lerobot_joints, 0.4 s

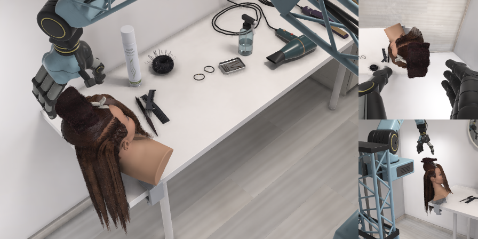R joints -21 53 2 72 -11 41 -57, 901 310 1273, 26 0 -97, 7 100 2, 132, tips 0 -78 176, 30 76 178, 0 76 179, -30 76 179. Torso joints 867. Camera 25 647 2094, 54 -42 -73, -66 -75 -6
{"j1.pos": -20.9, "j2.pos": 53.5, "j3.pos": 1.8, "j4.pos": 71.6, "j5.pos": -10.5, "j6.pos": 41.4, "j7.pos": -57.1, "grip.pos": 86, "thumb_x.pos": 0.0, "thumb_y.pos": -78.5, "thumb_z.pos": 176.2, "index_x.pos": 30.3, "index_y.pos": 75.8, "index_z.pos": 178.4, "middle_x.pos": 0.0, "middle_y.pos": 76.5, "middle_z.pos": 178.6, "ring_x.pos": -30.3, "ring_y.pos": 76.0, "ring_z.pos": 178.5, "t1.pos": 867.0}

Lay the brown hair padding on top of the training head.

{"j1.pos": -22.6, "j2.pos": 45.0, "j3.pos": 0.7, "j4.pos": 79.3, "j5.pos": -9.2, "j6.pos": 42.7, "j7.pos": -56.8, "grip.pos": 87, "thumb_x.pos": 0.0, "thumb_y.pos": -78.5, "thumb_z.pos": 176.2, "index_x.pos": 30.3, "index_y.pos": 76.2, "index_z.pos": 178.3, "middle_x.pos": 0.0, "middle_y.pos": 76.9, "middle_z.pos": 178.5, "ring_x.pos": -30.3, "ring_y.pos": 76.4, "ring_z.pos": 178.4, "t1.pos": 865.8}
